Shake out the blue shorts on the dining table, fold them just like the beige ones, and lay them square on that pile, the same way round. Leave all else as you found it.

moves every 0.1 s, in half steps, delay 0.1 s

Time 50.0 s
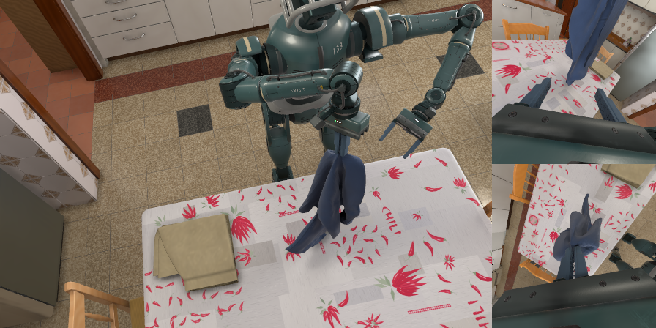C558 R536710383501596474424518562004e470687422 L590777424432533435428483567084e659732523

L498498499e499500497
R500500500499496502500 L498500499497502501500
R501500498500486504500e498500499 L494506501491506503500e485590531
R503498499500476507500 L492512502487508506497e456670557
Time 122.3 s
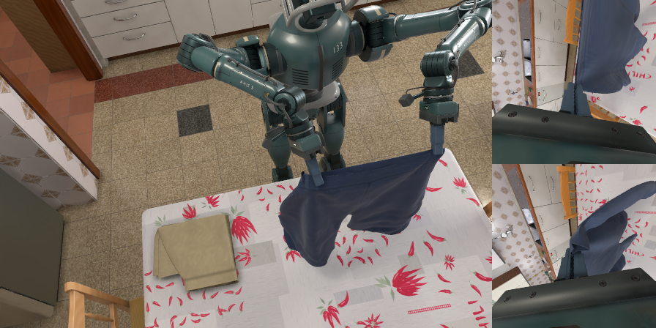C558 R519711361528570435473571565003e443671443 L595711379504570429496571570003e638688477

hold
hold
hold
hold
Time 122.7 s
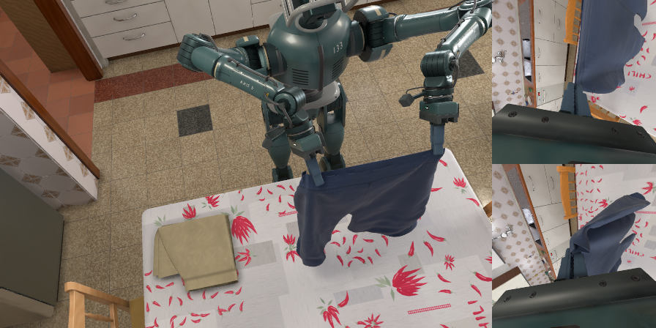C558 R519711361528570435473571565003e443671443 L595711379504570429496571570003e638688477

hold
hold
hold
hold
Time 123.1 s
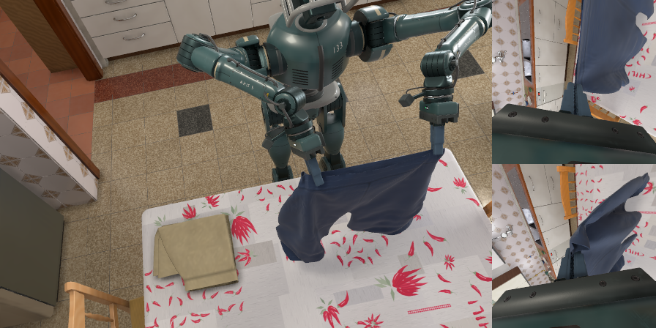C558 R519711361528570435473571565003e443671443 L595711379504570429496571570003e638688477

hold
hold
hold
hold
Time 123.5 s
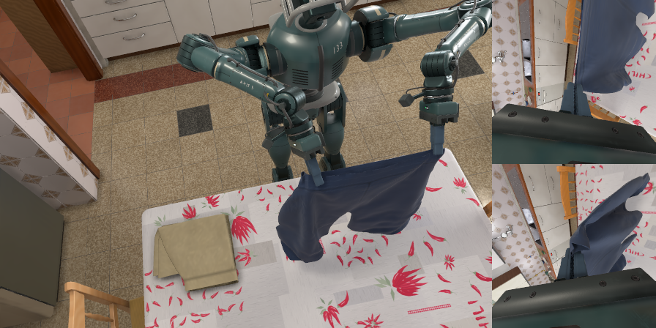C558 R519711361528570435473571565003e443671443 L595711379504570429496571570003e638688477

hold
hold
hold
hold
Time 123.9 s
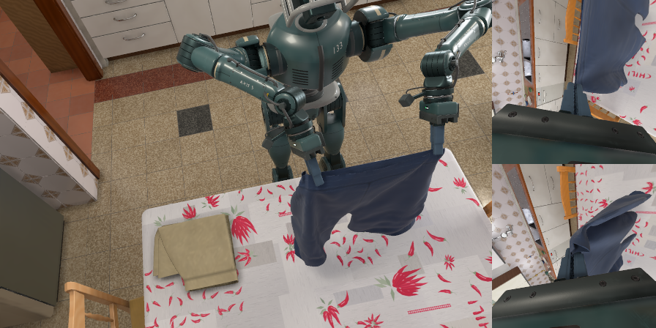C558 R519711361528570435473571565003e443671443 L595711379504570429496571570003e638688477

hold
hold
hold
hold
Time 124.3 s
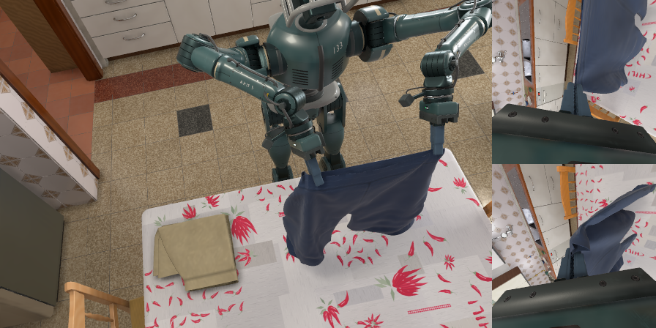C558 R519711361528570435473571565003e443671443 L595711379504570429496571570003e638688477

hold
hold
hold
hold
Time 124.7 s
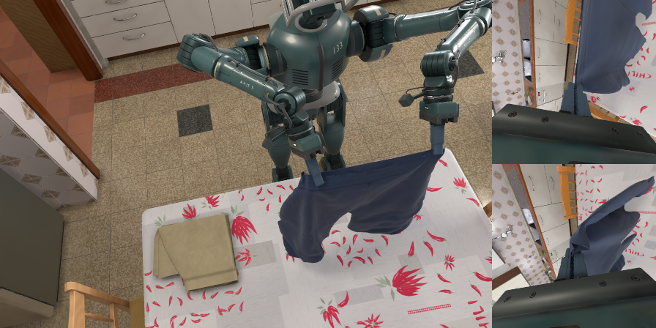C558 R519711361528570435473571565003e443671443 L595711379504570429496571570003e638688477

hold
hold
hold
hold
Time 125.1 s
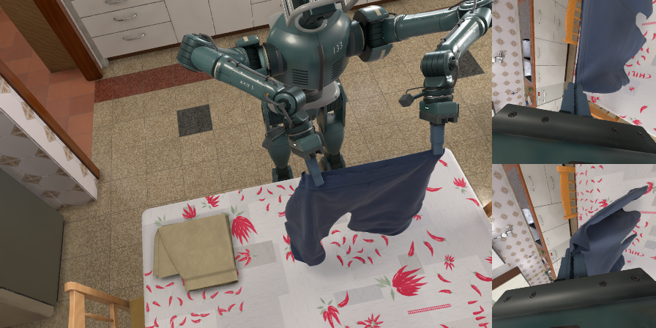C558 R519711361528570435473571565003e443671443 L595711379504570429496571570003e638688477

hold
hold
hold
hold
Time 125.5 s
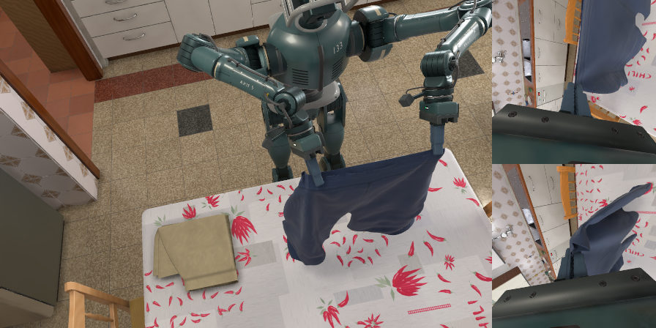C558 R519711361528570435473571565003e443671443 L595711379504570429496571570003e638688477

hold
hold
hold
hold
